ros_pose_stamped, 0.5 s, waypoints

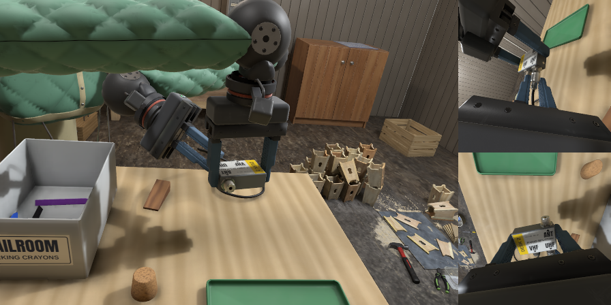R 914 -43 110, 3 -1 -100, -46 -89 0, 75. L 844 -36 106, 92 20 -33, -22 -45 -87, 17. Camera 1194 -401 372, -58 68 -44, 72 69 10
right_pose: {position: {x: 0.9143, y: -0.0433, z: 0.1103}, orientation: {x: 0.972, y: -0.236, z: 0.016, w: 0.003}}
right_gripper: {position: 0.0746}
left_pose: {position: {x: 0.8439, y: -0.0360, z: 0.1060}, orientation: {x: -0.725, y: 0.376, z: -0.445, w: 0.368}}
left_gripper: {position: 0.0172}

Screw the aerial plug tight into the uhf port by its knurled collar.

right_pose: {position: {x: 0.9136, y: -0.0448, z: 0.1085}, orientation: {x: 0.972, y: -0.234, z: 0.015, w: 0.005}}
right_gripper: {position: 0.0620}
left_pose: {position: {x: 0.8457, y: -0.0354, z: 0.1048}, orientation: {x: -0.787, y: 0.343, z: -0.443, w: 0.257}}
left_gripper: {position: 0.0322}
